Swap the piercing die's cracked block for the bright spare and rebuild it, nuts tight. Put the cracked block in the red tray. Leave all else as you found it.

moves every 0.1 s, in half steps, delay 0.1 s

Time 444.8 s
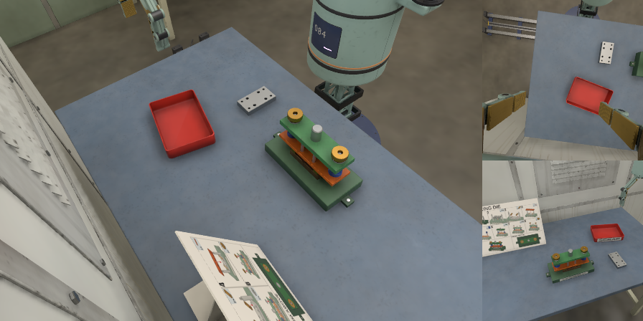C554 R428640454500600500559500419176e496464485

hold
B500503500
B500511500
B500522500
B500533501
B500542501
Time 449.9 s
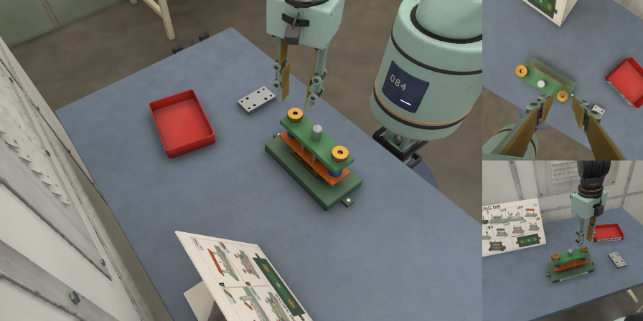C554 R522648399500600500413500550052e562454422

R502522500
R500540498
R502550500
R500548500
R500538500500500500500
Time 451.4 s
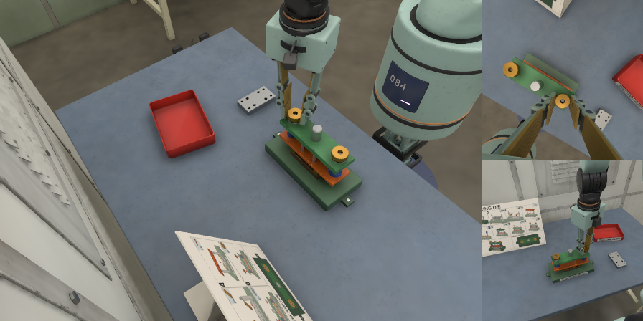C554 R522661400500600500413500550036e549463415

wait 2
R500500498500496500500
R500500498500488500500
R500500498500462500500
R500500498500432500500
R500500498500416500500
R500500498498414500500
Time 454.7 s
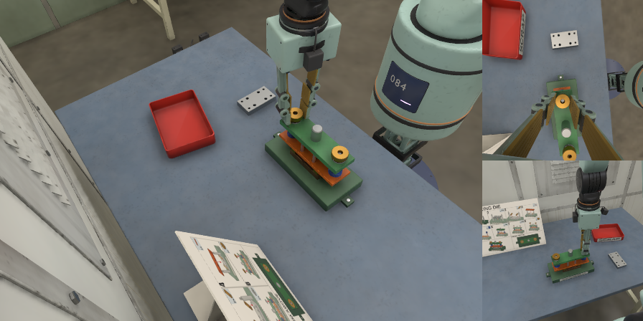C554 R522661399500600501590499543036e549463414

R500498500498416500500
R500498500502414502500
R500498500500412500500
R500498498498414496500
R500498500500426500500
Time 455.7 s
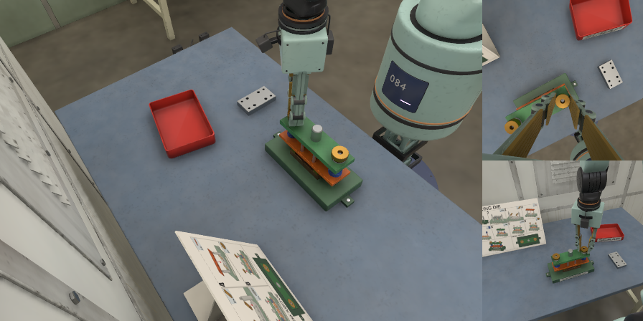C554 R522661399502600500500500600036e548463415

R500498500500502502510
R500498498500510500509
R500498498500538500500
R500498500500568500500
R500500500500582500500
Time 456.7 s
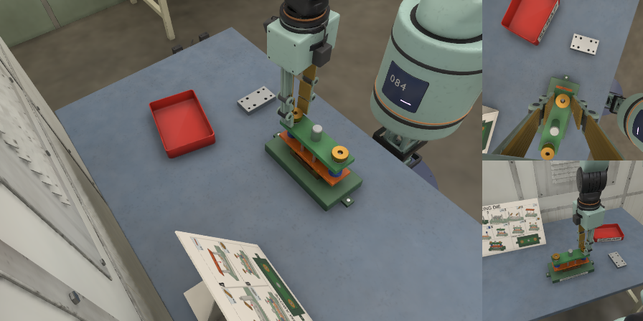C554 R522660399500600500582500558046e549462415

R500500500500584500500
R500500500500584500500
R500500500500584500500
R500500500500586500500
R500500500500586500500
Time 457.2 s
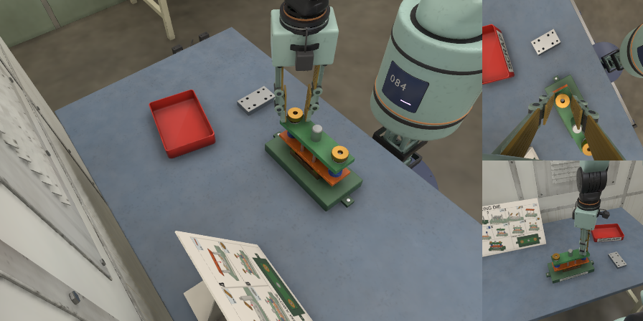C554 R522660399500600500600500493046e549462415

R500500500500584500500
R500500500500584500500
R500500500500584498500
R500500500500584498500
R500500500502584500500
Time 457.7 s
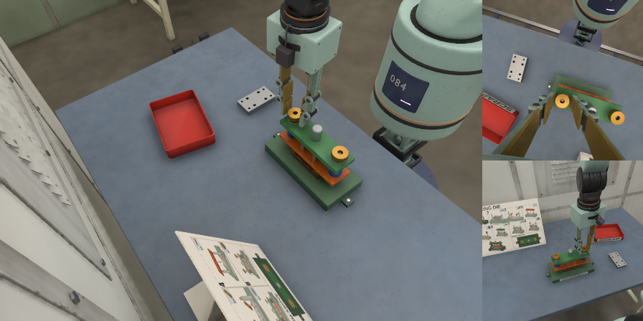C554 R522660399500600500566500425046e549462415

R500500500502584500500
R500500500500586500500
R500500502500588500500
R500500500500586500500
R500500498500584500500
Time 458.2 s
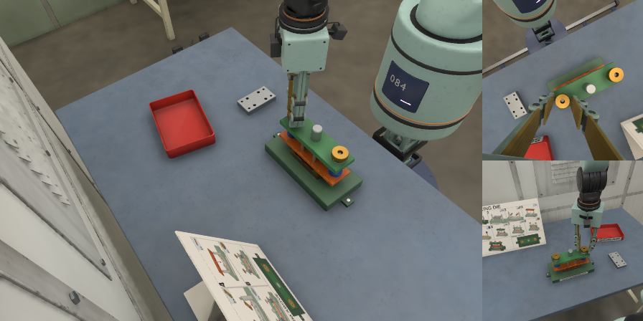C554 R522660399501600500495500400046e549462415

R500500500500584500500
R500500500500584500500
R500500500500584500500
R500500500500584500500
R500500500500584500500
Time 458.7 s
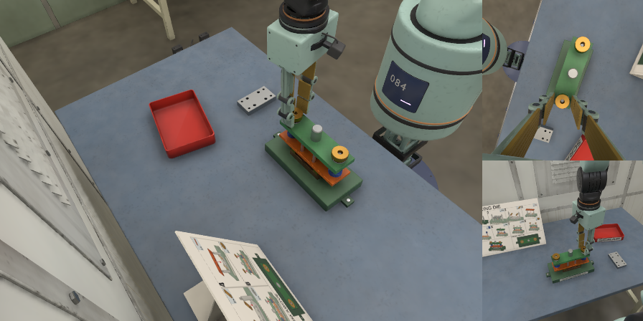C554 R522660399500600500427500432046e549462415

R500500500500584500500
R500500500502584500500
R500500500502586500500
R500500500500586500500
R500500500500584500500
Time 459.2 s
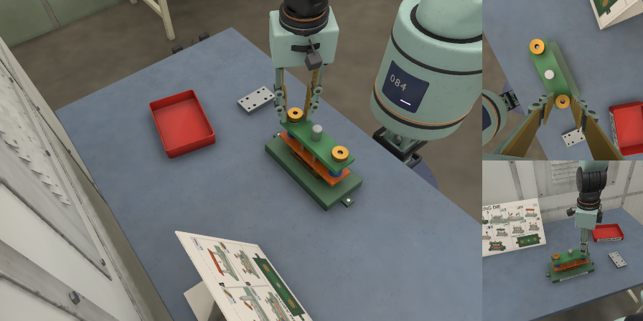C554 R522660399501600500400501502046e549462415

R500500500500574500500
R500500500500544500500
hold
hold
hold
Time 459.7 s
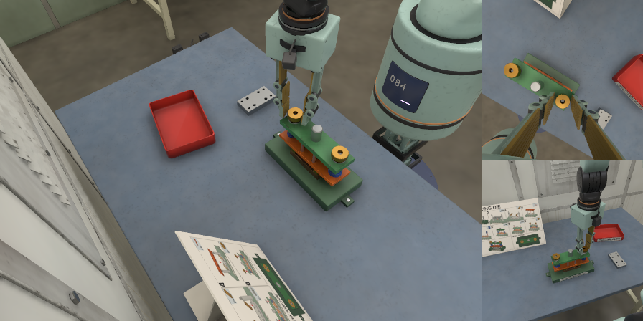C554 R522660399501600500414501550046e549462415

R500500500500496500478
R500500500500488500500
R500500500500462500500
R500500500500432500500
R500500500500416500500
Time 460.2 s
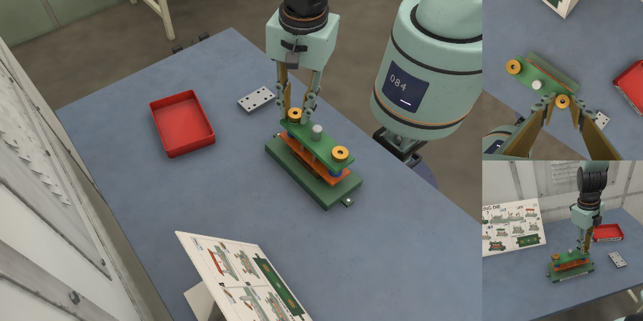C554 R522660399501600500406500533037e549462415

R500500500500414500500
R500500500500416500500
R500500500500416500500
R500500500500416500500
R500500500500416500500
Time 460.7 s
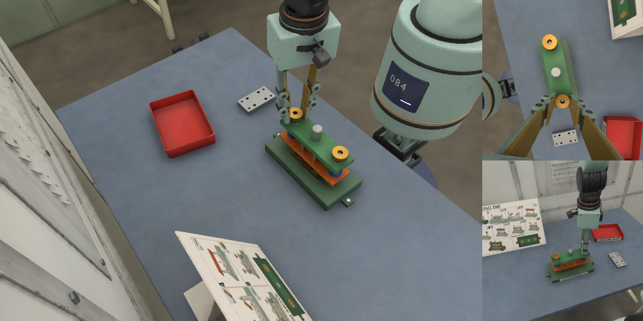C554 R522660399500600500406500465036e549462415

R500500500500414500500
R500500500500414500500
R500500500500416500500
R500500500500416498500
R500500500500416498500
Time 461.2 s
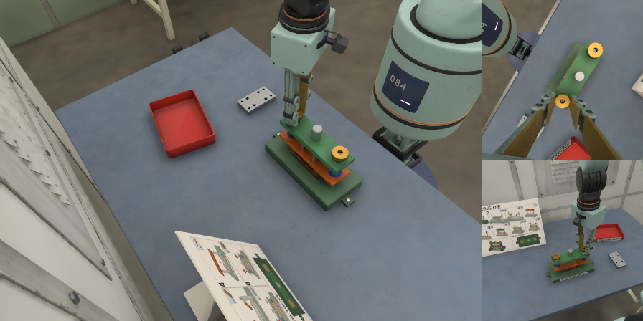C554 R522660399500600501464500407036e549462415

R500500500500414500500
R500500500498414502500
R500500500498414500500
R500500498500414498500
R500500498500414500500
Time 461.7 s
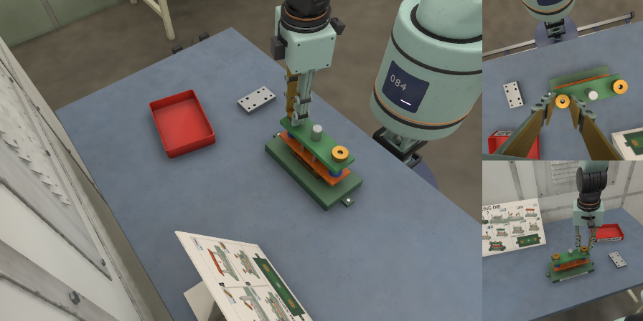C554 R522660399500600500532500405037e549462415

R500500500498414502500
R500500500498414500500
R500500498500414500500
R500500498500414500500
R500500498500416500500
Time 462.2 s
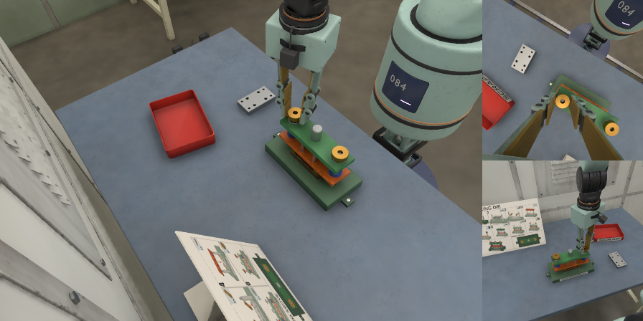C554 R522660399500600500592500462036e549462415

R500500498500416500500
R500500498498414498500
R500500498498414498500
R500500500500416500500
R500500500500414502500
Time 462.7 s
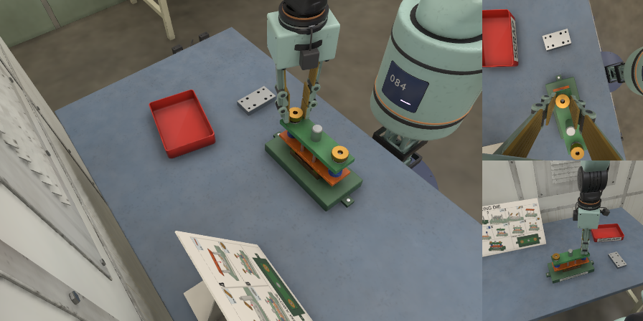C554 R522660399501600499596499529037e549462416

R502500498498414498500
R502500498498416496500
R500500500500414500500
R500500500500412504500
R500500500498412500500
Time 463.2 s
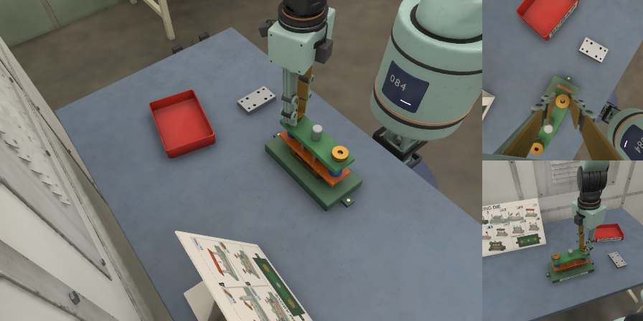C554 R522660399500600501541499591037e550462415

R500500498498426498500
R500500500500456500500
hold
hold
R500500498
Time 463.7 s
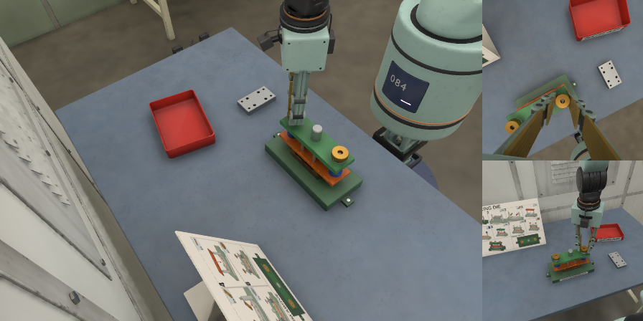C554 R522660399500600500500500600036e550462415

hold
R500500500500500502510
R500500500500502500509
R500500498500516500500
R500500498500544500500
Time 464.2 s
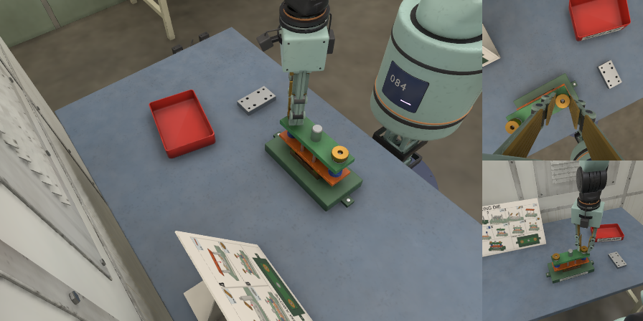C554 R522660399501600500502500600041e549462415

R502500500500570500500
R500500502500584500500
R500500500500586500500
R500500500500586500500
R500500500500584500500
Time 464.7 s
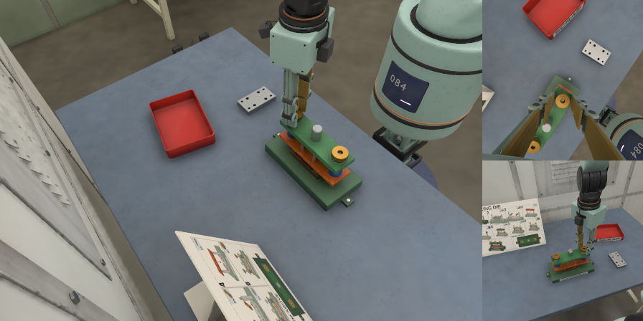C554 R522660399501600500563500578046e549462415

R500500500502584500500
R500500500502584500500
R500500500500586500500
R500500500500586502500
R500500500500584500500
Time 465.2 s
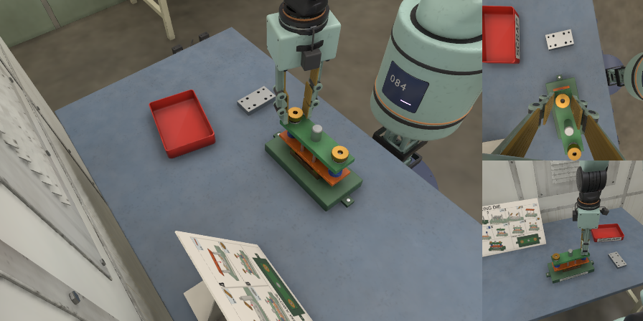C554 R522660399501600500599499512046e550462415

R500500498500584500500
R500500502500586500500
R500500500500584500500
R500500500500584500500
R500500500502584500500
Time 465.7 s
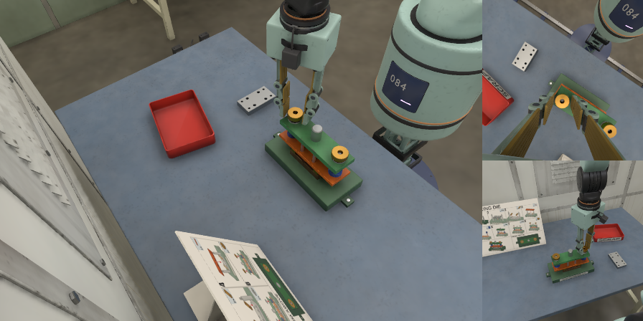C554 R522660399500600500580500440046e550462415

R500500500502586500500
R500500500500586500500
R500500500500584500500
R500500500500584500500
R500500498500584500500
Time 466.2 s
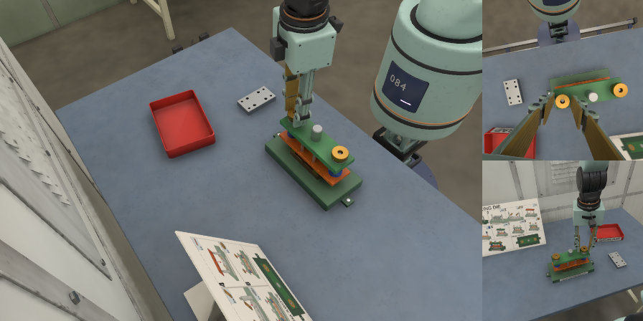C554 R522660399500600500523500403046e550462415

R500500500500584500500
R500500500500586500500
R500500500500586500500
R500500500500584500500
R500500500500584500500
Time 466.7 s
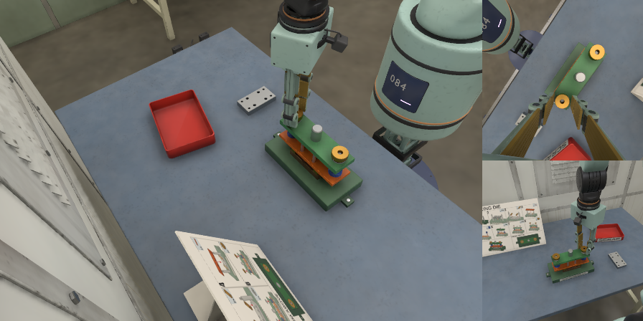C554 R522660399501600500442500419046e550462415

R500500500500584500500
R500500500500584500500
R500500500500584500500
R500500500500584500500
R500500500500584500500
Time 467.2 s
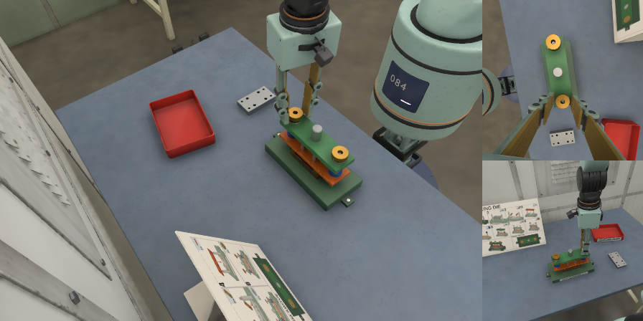C554 R522660399500600500403500474046e549462415

R500500500500586500500
R500500500502586500500
R500500500502570500500
R500500500500536500500
hold
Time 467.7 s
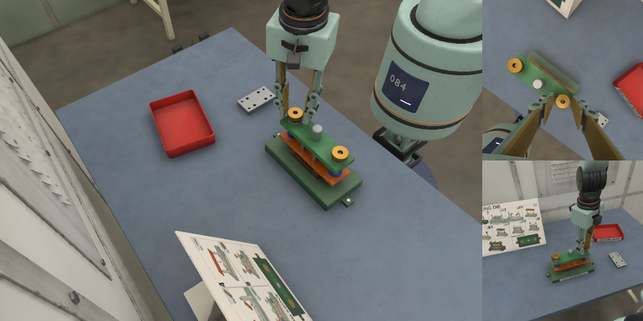C554 R522660399501600500413500549046e549462415

hold
hold
R500500500500496500478
R500500500500490500500
R500500500500462500500
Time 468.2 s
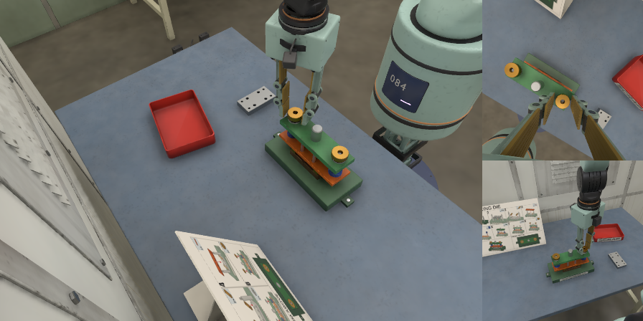C554 R522660399501600500413501549046e549462415

R500500500500432500500
R502500500500416500500
R502500500500414500500
R500500500500416500500
R500500500500416500500
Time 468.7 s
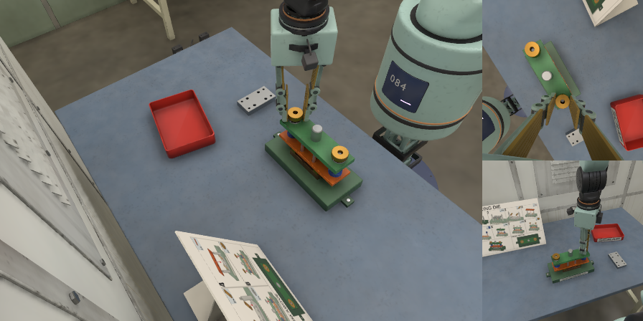C554 R522660399500600500401500487037e550462415

R500500500498416500500
R500500500498414500500
R500498500500414500500
R500498500502414502500
R500498500500414502500
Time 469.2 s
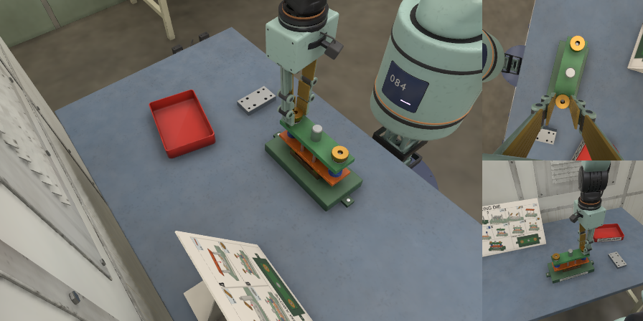C554 R522660399500600500438500422037e550462415

R500498500498414498500
R500498500500416498500
R500498500502416502500
R500498500500414502500
R500498498500414498500
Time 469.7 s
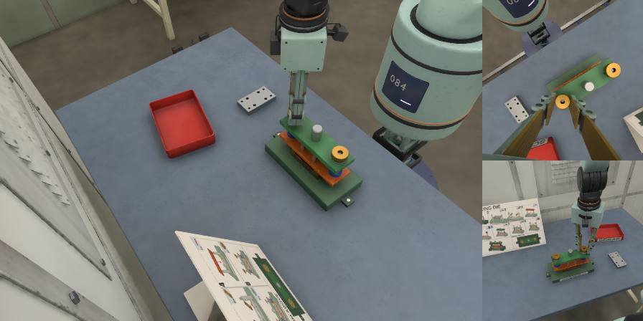C554 R522660399500600500501500400037e550462415

R500498498500414498500
R500498498500414502500
R500498498498414504500
R500498498500414500500
R500498498500414498500
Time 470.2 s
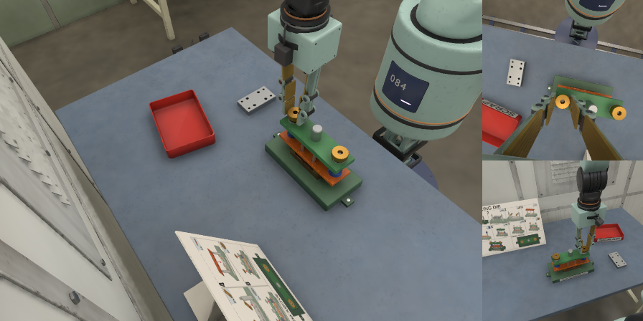C554 R522660400500600500576500435037e550462415

R500498498498414500500
R500498498496412500500
R500498498500414500500
R500498498502414502500
R502498498498414500500
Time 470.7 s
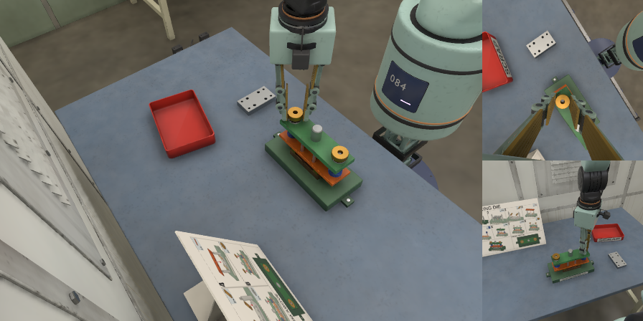C554 R522660399501600502600499506037e550462414

R502498498494414499500
R502498498498412500500
R500498498502412502500
R502498498500412502500
R502498498496414498500
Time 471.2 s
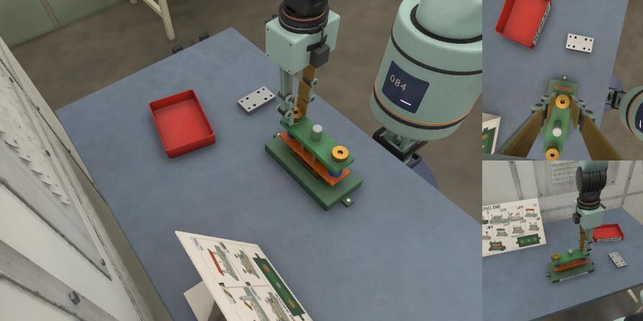C554 R522660399500600502567499574036e550462415

R502498498498414498500
R500498500500414502500
R500498500500424502500
R502498498498454498500
hold
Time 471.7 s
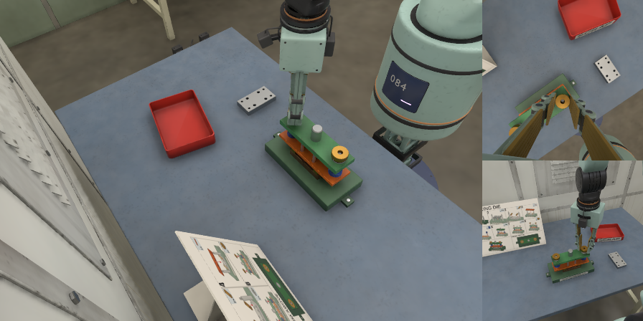C554 R522660399500600501502499600036e550462415

hold
hold
R500500500500500500500
hold
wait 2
R500498500500502500510
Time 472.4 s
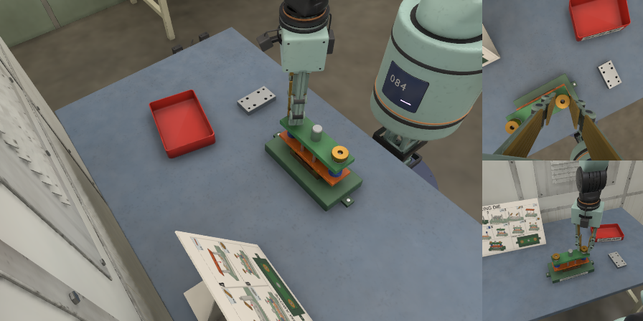C554 R522660399500600501500499600036e550462415

R500498500500510500509
R500498500500538500500
R500500500500568500500
R500500500500582500500
R500500500500586500500
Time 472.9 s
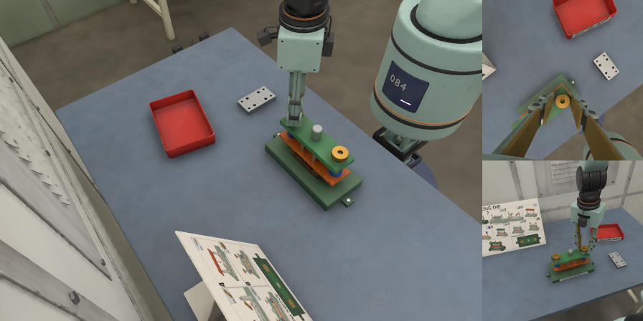C554 R522660399501600501533499594046e550462415

R500500500500586500500
R500500500500584500500
R500500500500584500500
R500500500500584500500
R500500500500584500500
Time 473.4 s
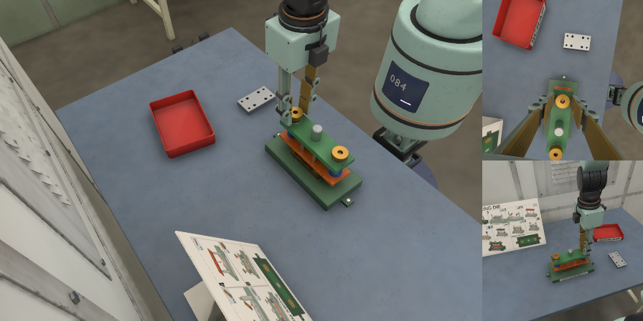C554 R522660399501600500589499545046e550462416

R500500500500584500500
R500500500500586500500
R500500500502586500500
R500500500502584500500
R500500500500584500500
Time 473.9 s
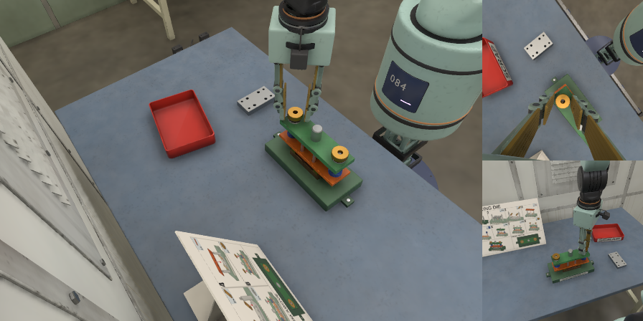C554 R522660399501600500595499469046e550462416

R500500500500584500500
R500500500500584500500
R500500498500584500500
R500500500500584500500
R500500500500584500500
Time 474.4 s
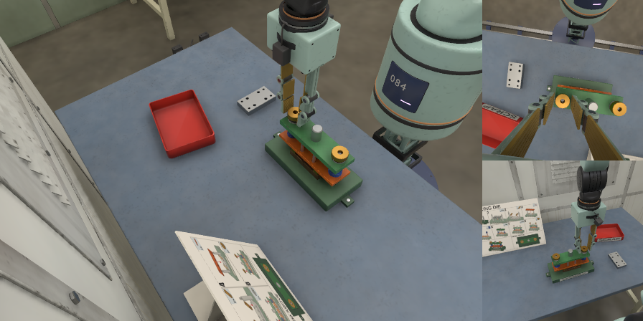C554 R522660399500600500547500412046e550462416

R500500500500584500500
R500500500502586500500
R500500500502586500500
R500500500500586500500
R500500500500584500500
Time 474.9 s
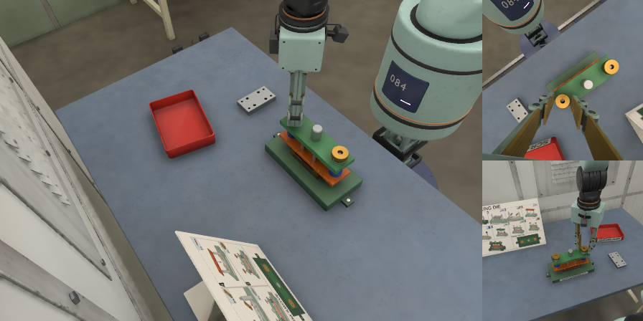C554 R522660399501600500472501404046e550462415

R500500500500584500500
R500500500500584500500
R500500500500584500500
R500500500500584500500
R500500500500584500500
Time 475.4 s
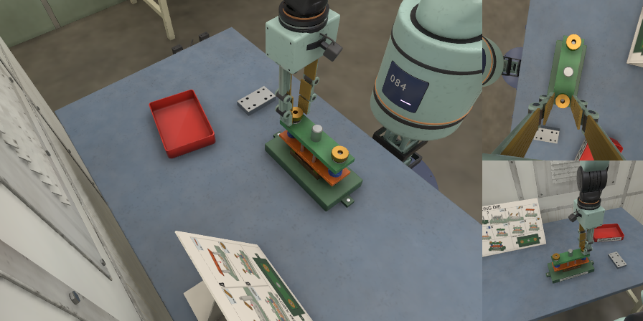C554 R522660399501600500413501450046e550462416

R500500500500586500500
R500500500500586500500
R500500500500584500500
R500500500502584500500
R500500500502574500500
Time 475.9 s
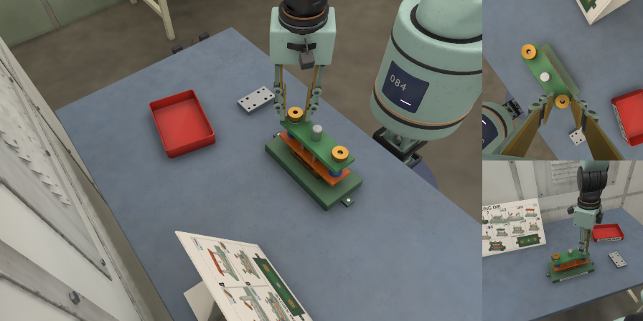C554 R522660399501600500401501517046e550462416

R500500498500544500500
hold
hold
R500500500
R500500502500498500478
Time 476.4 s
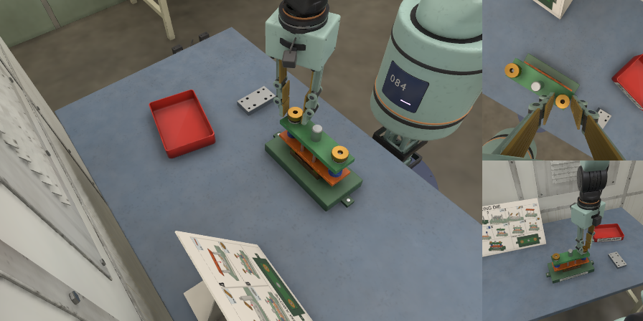C554 R522660399501600500413501550046e550462416

R500500500500496500500
R500500500500484500500
R500500500500456500500
R500500500500430500500
R500500500500416500500
